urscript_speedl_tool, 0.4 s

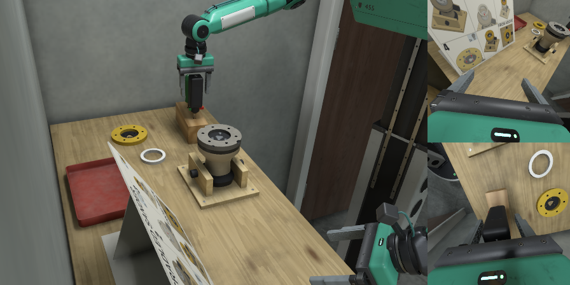R -39 537 1200, 0 100 1, -95 0 -30, 72. L 229 538 496, -72 57 40, 46 -5 89, 110. Base. Camera 710, 2 52 85, 100 -4 0

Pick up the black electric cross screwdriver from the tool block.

speedl(in_tool([0.002, -0.001, 0.002, -0.01, 0.01, 0.00]), a=5) # right
rq_move(181) # right
speedl(in_tool([0.000, 0.000, 0.000, 0.00, 0.00, 0.00]), a=5) # left
rq_move(0) # left
set_base([0.000, 0.000, 0.000])
